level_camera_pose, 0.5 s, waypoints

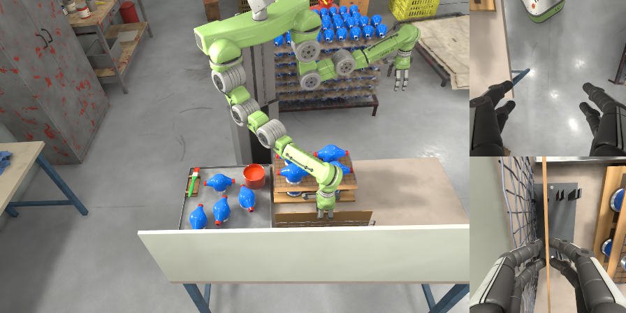R 223 1173 735, 0 100 0, 5 0 100, 1, tips 18 -9 147, 18 8 147, -18 11 146, -18 -10 146. L 708 1053 1421, 0 100 -1, 5 1 100, 111, tips 18 64 147, 18 -64 146, -18 -64 147, -18 64 147. Base. Camera 1396, -9 73 68, 99 12 0
R556793434500600500505500600001t500500500i500500500m500500500r500500500 L677763605500600499505501600111t500500500i500500500m500500500r500500500 B500500500

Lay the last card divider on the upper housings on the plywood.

R556782434500600500505500600000t500526485i500465475m500465478r500535477 L677763605500600499505501600112
